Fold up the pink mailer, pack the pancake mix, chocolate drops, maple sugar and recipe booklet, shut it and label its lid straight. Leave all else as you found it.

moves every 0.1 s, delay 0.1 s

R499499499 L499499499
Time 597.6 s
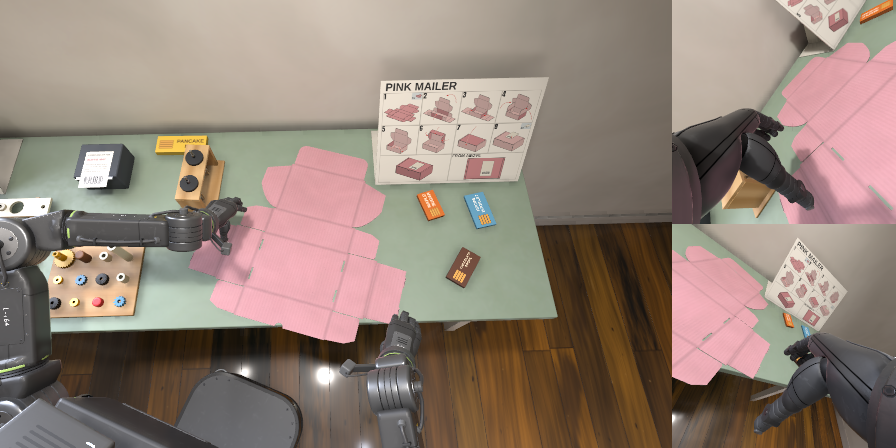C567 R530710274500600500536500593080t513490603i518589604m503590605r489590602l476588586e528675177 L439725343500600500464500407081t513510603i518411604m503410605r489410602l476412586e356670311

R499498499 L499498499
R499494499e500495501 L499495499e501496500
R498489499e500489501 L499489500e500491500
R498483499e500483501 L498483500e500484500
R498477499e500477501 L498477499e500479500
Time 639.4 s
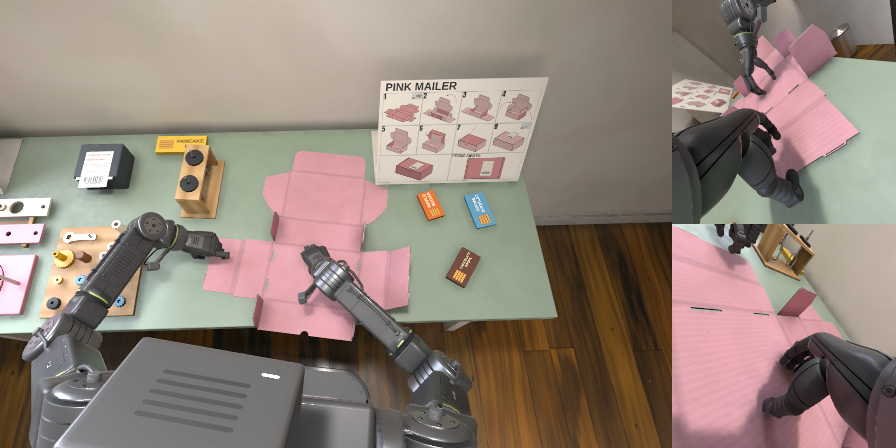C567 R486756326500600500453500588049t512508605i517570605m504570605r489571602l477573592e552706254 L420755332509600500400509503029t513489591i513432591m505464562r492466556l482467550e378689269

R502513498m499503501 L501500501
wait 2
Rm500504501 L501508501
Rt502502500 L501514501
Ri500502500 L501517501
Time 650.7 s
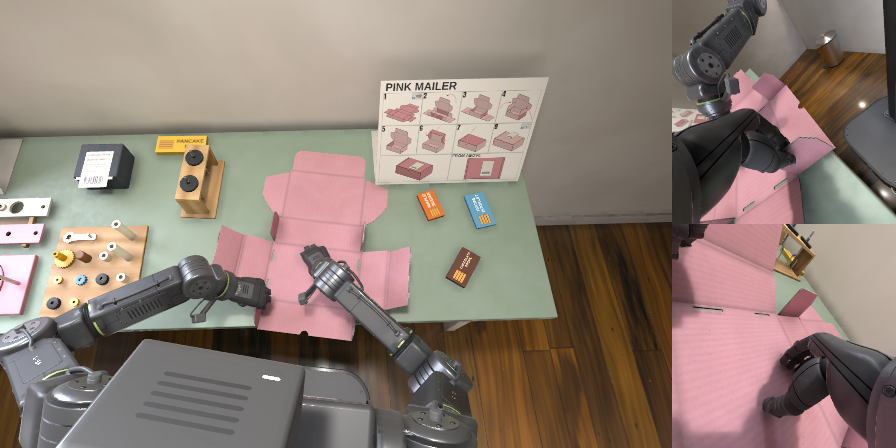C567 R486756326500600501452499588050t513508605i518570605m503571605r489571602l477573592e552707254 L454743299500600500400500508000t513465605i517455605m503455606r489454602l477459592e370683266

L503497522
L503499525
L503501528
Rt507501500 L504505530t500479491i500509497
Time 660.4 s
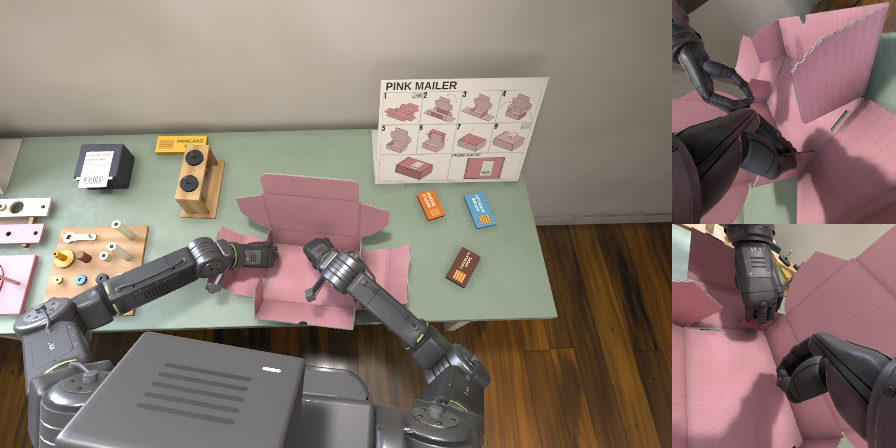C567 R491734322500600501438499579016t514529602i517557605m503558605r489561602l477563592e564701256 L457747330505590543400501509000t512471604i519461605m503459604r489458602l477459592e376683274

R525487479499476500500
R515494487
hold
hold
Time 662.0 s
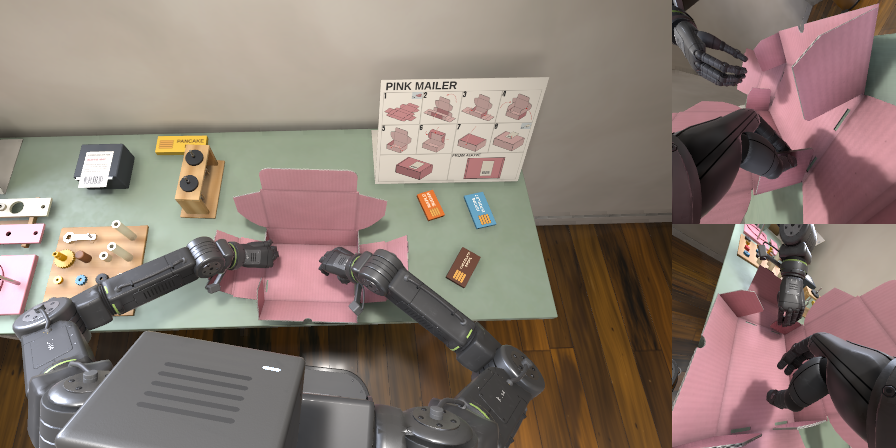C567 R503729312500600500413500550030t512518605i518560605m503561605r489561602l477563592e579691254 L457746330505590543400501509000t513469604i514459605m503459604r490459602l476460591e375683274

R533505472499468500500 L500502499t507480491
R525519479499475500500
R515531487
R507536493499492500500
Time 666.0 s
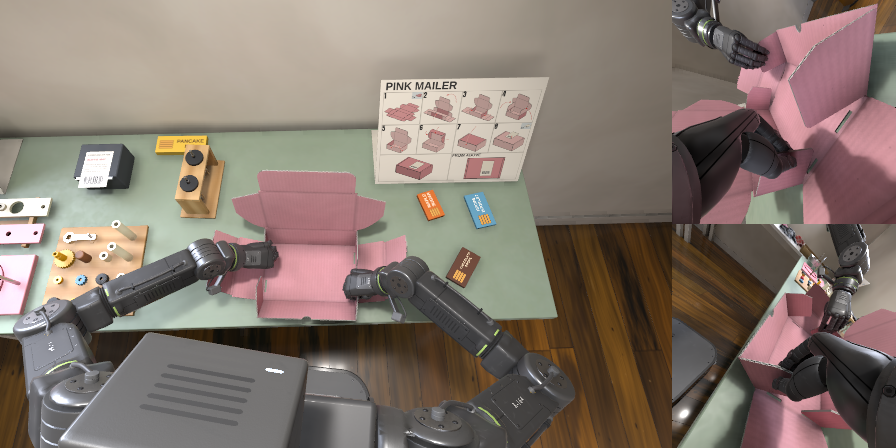C567 R515743305500600500401500512000t512533604i518542604m502544605r490545603l477541591e586685251 L457746330504589544400501506000t512469604i516459605m503459604r490460602l477460591e375684272

R499513516500501500500 L498505495514500499500
R499517511501503500500 L499504496515502499500
R499520508501504499500 L499504496516503499500
R499522505501504499500 L499504496517503498500
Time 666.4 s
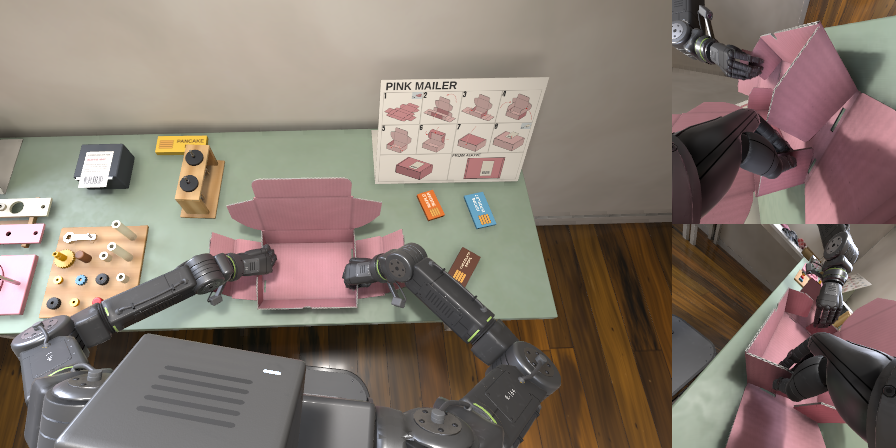C567 R514744312499600499400499510000t512533604i518542604m501544605r490545603l477541591e583687256 L456747329504583556400502504000t512469604i516459605m503459604r490460602l477460591e375687266

R499521501500504499500t507536477i498484491m503490494 L499504496518504498500
R499519496500504500500 L499505496518504498500
R499514492500504500500 L499505496518504499500
R499509490500504500500 L499505497517503498500
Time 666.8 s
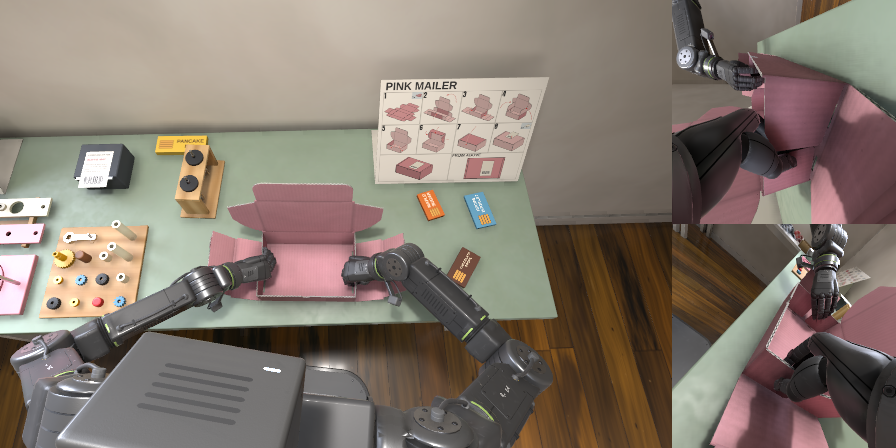C567 R514749314500600500401500514000t510534603i518542603m503544605r490545603l476542592e581688256 L456748328508571570400503508000t513469604i516459605m502459604r489459602l477459591e374690260

R499506490 L499504497515503499500
R498506490500503500500 L499504498511503499500
R499506492 L499503499507502499500t503481492r501504498
L499502499
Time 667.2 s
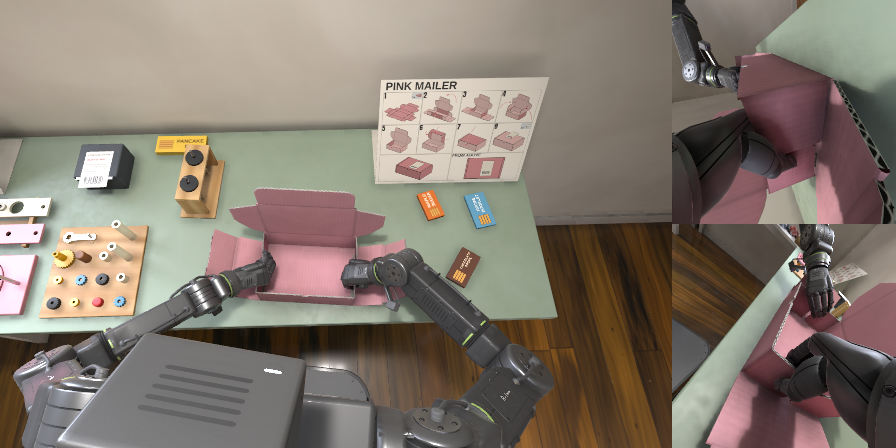C567 R513750312500600500402500517000t510534603i518542604m504544605r490546603l475542592e581689254 L456749328511559580401503512000t513469604i516459605m502459605r489459603l477460591e375692254

hold
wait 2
Rt504521491i499490496m500494497r500496498l502499500
Rt500502500i500499500m500499500r500499500l501500500
Rt500499500i500501500m500501500r500501500l500501500
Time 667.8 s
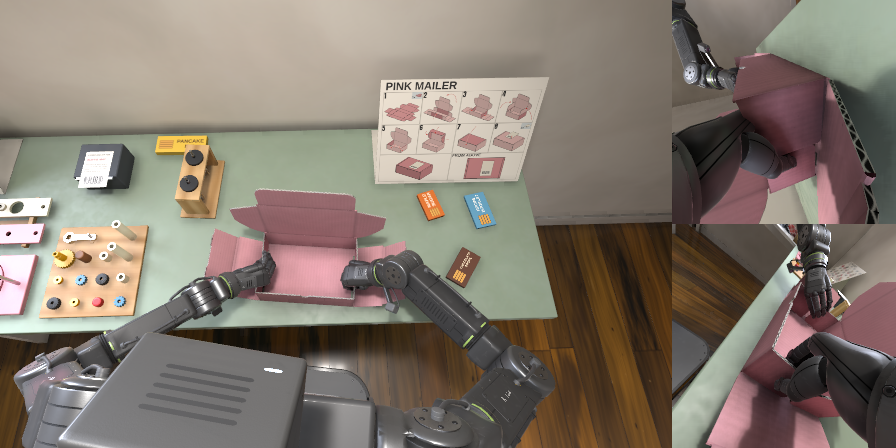C567 R513750311499600500402499518000t510534603i518542604m503544605r490546603l475542592e582689254 L456749328513557581401503513000t513469604i516459605m502459605r490459603l477460591e375692253

Rt500499500i499501500m500502500r500502500l500502500
Rt501499499i500502499r500503500
Rt501498500i500502500m500503500r500503500l501503500 Lt502481493
Rt502492500i500510500m500509500r501507499l503514500
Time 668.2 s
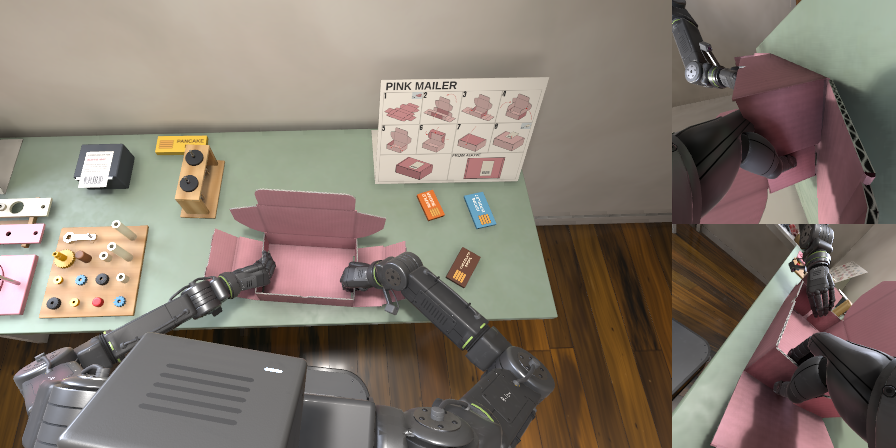C567 R513751311500600500402500518002t509531604i518544604m503546605r489548603l473544592e582689253 L456749328513557581401503513000t513469604i516459605m502458605r490459603l477460591e375693253

Rt502487501i500516501m500513500r500512499l505521499
Rt502483501i500520501m500515500r500516499l504522499
Rt501482500i500520501m500515500r500518500l501518500
Rt501484500i499517501m500516500r500513500l500514499
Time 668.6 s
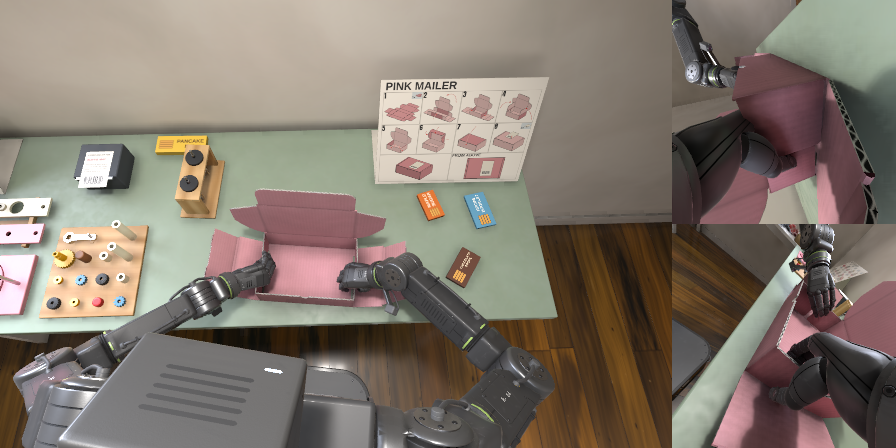C567 R513751311500600500402500518027t511519604i518560605m503559605r490559602l477563591e582689253 L456749328513557581401503513000t512469604i516459605m502458605r490459603l477460591e375692253

Ri499510500m500512500r500511500
hold
Rm500503500
hold
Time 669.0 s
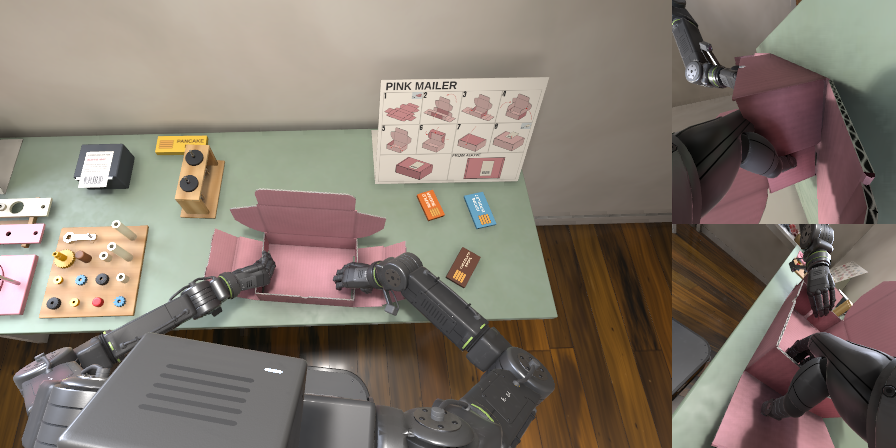C567 R513751311500600500402500518058t512504604i517576605m503574605r490575602l477577591e582689253 L456749328513557581401503513000t512469605i516459605m502458605r490459603l477460591e375692253

hold
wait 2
R500491499
R500474499
R505457500501501501500
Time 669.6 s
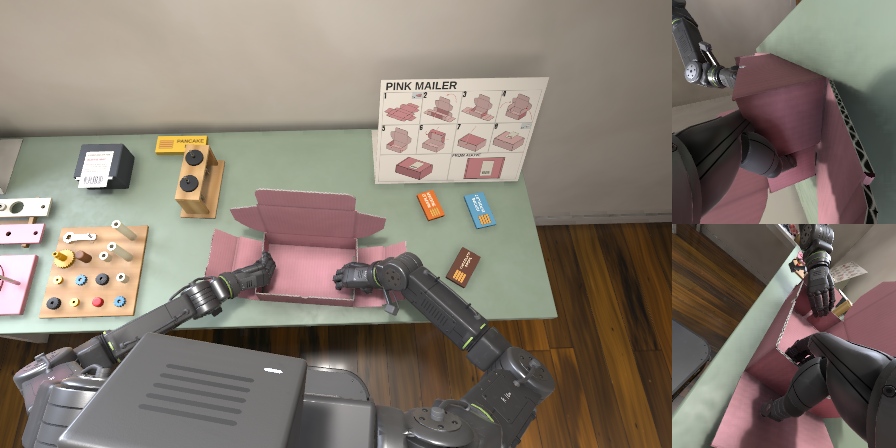C567 R513750311500600500402500518059t512503604i517576605m503575606r490576602l477577591e582689253 L456749328513557581401503513000t512469605i516459605m502458605r490459603l477460591e375692253

R517445503501501502500
R533442505501502505500
R551445509501503508500
R564454509502504511500
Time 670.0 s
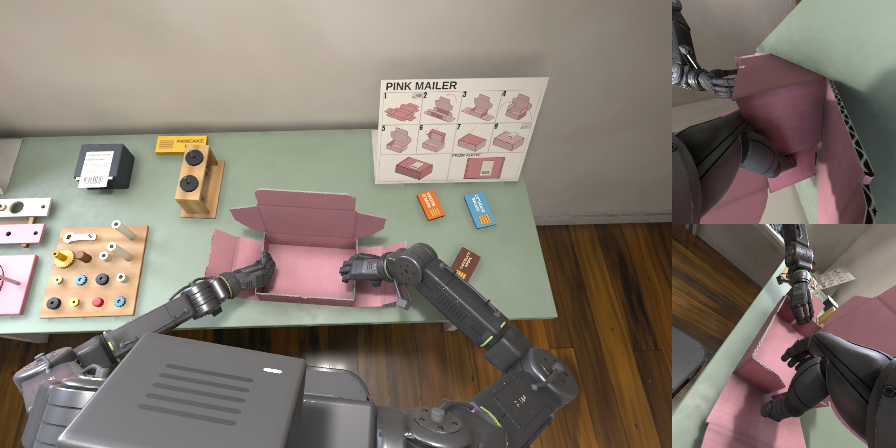C567 R519734312497600501402497520059t512503604i517576605m503575606r490576602l477577591e588683253 L456749328513557581401503513000t512469605i516459605m502458605r490459603l477460591e375692253

R573465508503505514500
R577480505504505516500
R578497501505506519500
R570517498506506520500
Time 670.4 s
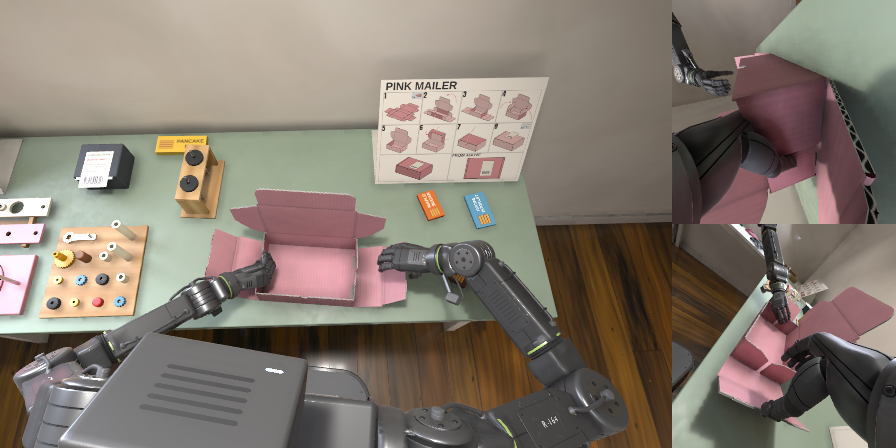C567 R540724314482598504405482524060t512503604i517576605m503575606r490576602l477577591e598671244 L456749328513557581401503513000t512469605i516459605m502459605r490459603l477460591e375692253

R554539497506506520500
R534552497505504518500 Lt501482492i500511495m502506497
R516555498504503514500
R498544498503501510500
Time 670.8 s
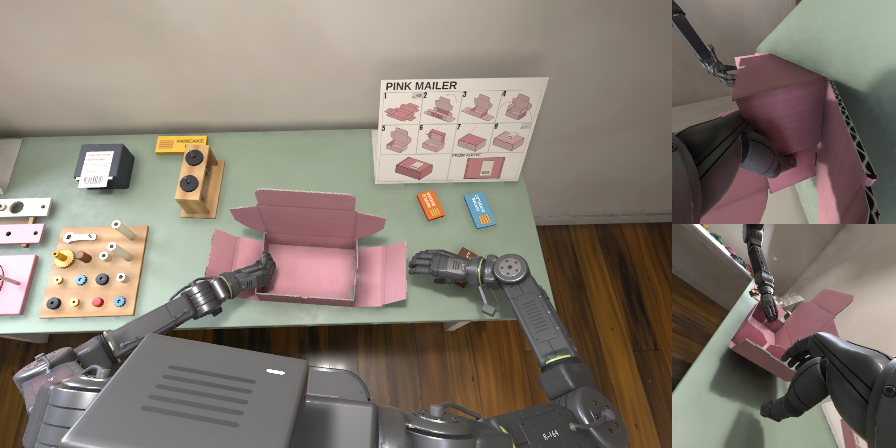C567 R556734314462592511412461527060t512503604i517576605m503575606r490576602l477577591e597674237 L456749328513557581401503513000t512469604i514459605m504459605r490459603l477460591e375692253

R478523499503501506500 Li502513495
R465503500502500504500
R461488502501498502500e499501502
R458481503500496501500 L499502500501500500500t502481493i500511496
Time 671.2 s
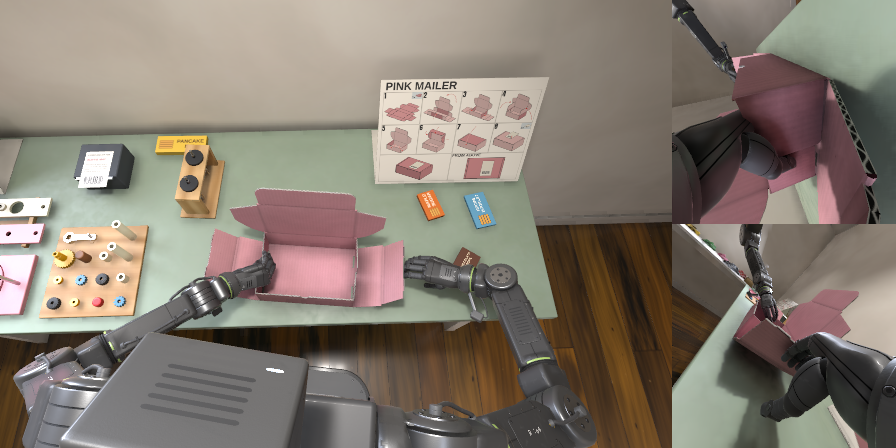C567 R550741314455588514416453526060t512503604i517576605m503575606r490576602l477577591e591683238 L456749328513557581401503513000t512470604i516459605m505459605r490459603l477460591e375692253

R452479505500494500500
R446481505500493500500 Li500509496
R443485506500492500500
R444492506500491500500 Lt502480492i499507497m499505497r500503498
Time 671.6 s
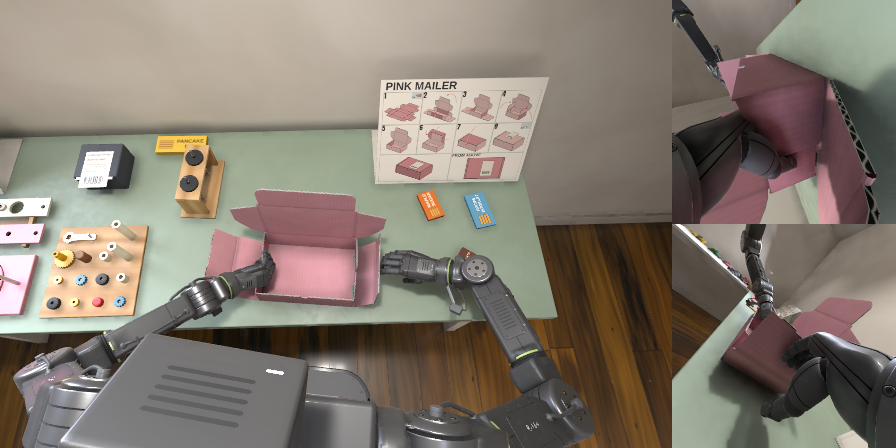C567 R535736316455588511414453521059t512503604i517576605m503575606r490576602l477577591e591683240 L456749328513557581401503513000t512470604i518460605m505459605r490460602l477460591e375692253

R445499506500491500500
R449504505500490499500
R454509505500490498500i501501500
R461511505500491495500e481509526
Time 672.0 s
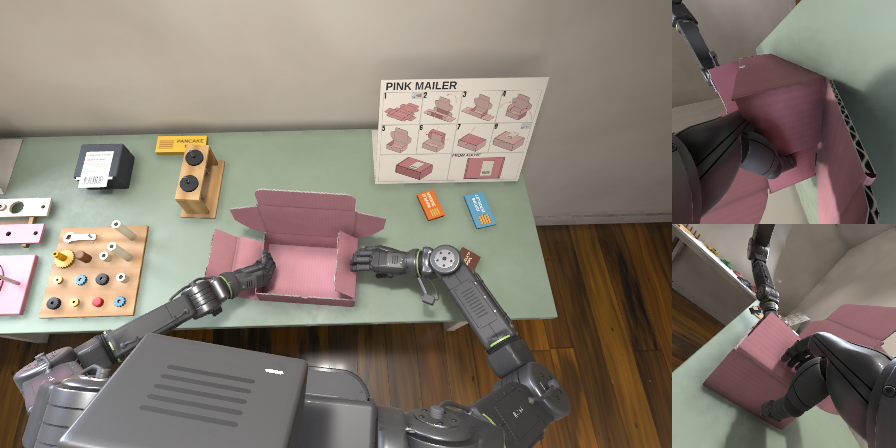C567 R519735318454589506412454513059t512503604i517574605m503575606r490576602l477577591e586688247 L456749328513557581401503513000t512469604i517459605m503459605r489459602l477460591e375692253

R468512504500493492500
R477510502500496490500m500502500 Lt502482493i499509496m501505497
R487506501m500502500
hold
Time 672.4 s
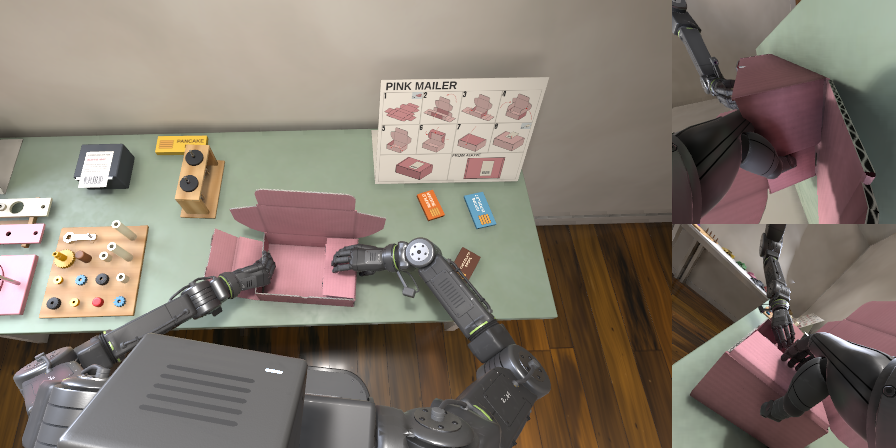C567 R509739319460592503408460506060t512503604i518576605m503575605r490576602l477577591e580690255 L456749328513557581401503513000t512469604i517459605m503459605r489459602l477460591e375692253

L500501500
Li500510496
hold
hold
R498505500499502494500t500505500i499495500m500495500r500495500l500491501
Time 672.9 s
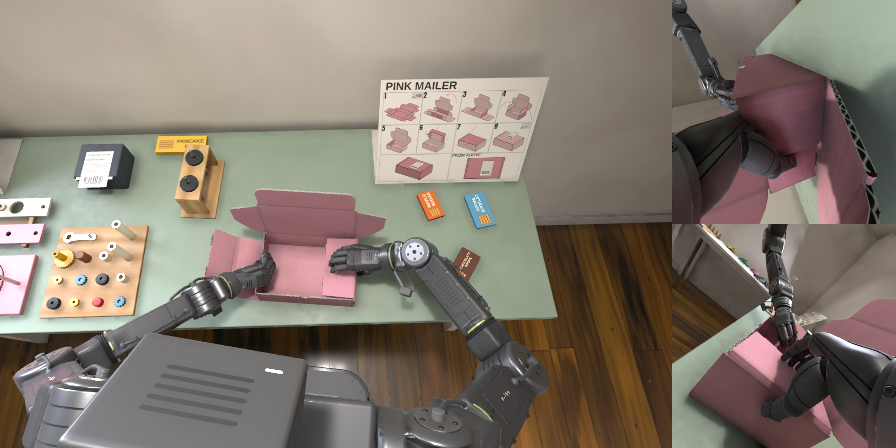C567 R509739319462593503408462506060t512503604i518576605m503576605r490576602l477577591e580690256 L456749328513557581401503513000t512469604i517459605m503459605r489459602l477460591e375692253

R497510500499504488500
R496514501500504482500t500505500i500495500l500492501 Li499509496
R497514501502503479500t500499500i500495500m500495500r500495500l500494500
R499512502505502479500t501504500i500498500m500500501l500501500
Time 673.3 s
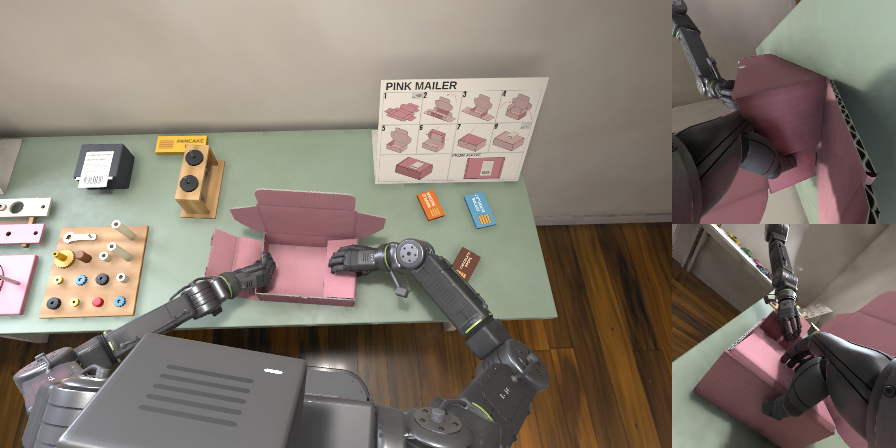C567 R508742319471596503405471509054t512506604i518572605m503573605r490572602l477568592e580689257 L456749328513557581401503513000t512469604i518459605m503459605r489459602l477460591e375692253

R500510501506501479500t501509500i500498500
R501509502508501481500t501508500i500498500m500501500
R501509502510502482500t500508500i500495500m500497500r500497500l500499500
R501508503511502484500i500494500m500496500l500497500
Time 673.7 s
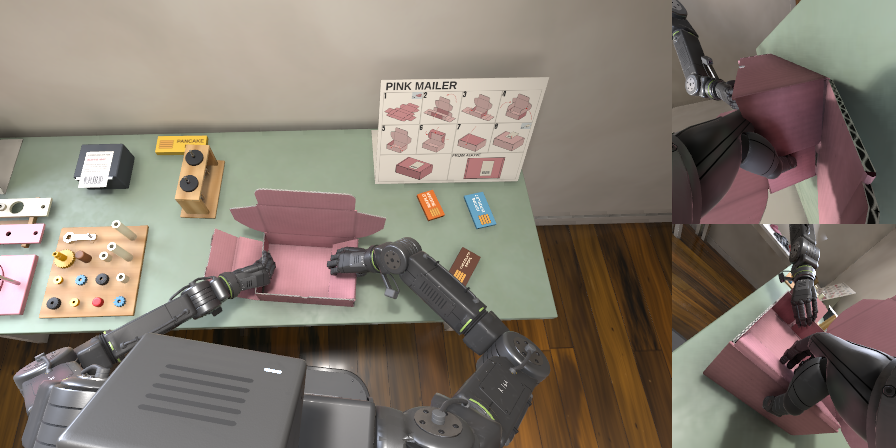C567 R509745320494599508401493509048t513511604i518570605m503573606r490568602l477569592e580687260 L456749328513557581401503513000t512469604i518459605m503459605r489459602l477460591e375693253

R502508503512503486500i499494500m500496500r500496500
R503508502512502489500t499506499i499494499m500496499r500496500l500497500
R504508501513501493500t499508498i500494499m500496499r500496500l500497500
R506508500512500498500t500510498m500496499l500496500
